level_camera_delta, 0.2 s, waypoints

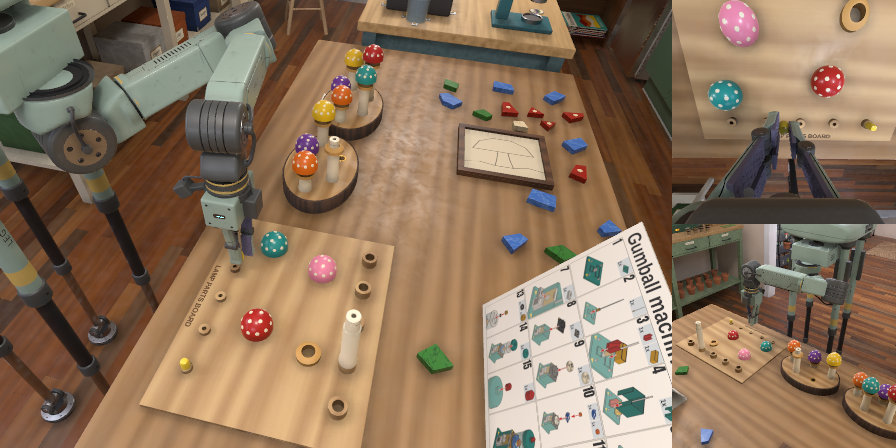R -140 578 499, 0 100 -1, -20 -1 -98, 11. Base. Camera 689, 3 71 70, 100 -5 0

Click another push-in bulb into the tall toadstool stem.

R530490550501502499489 B500499500
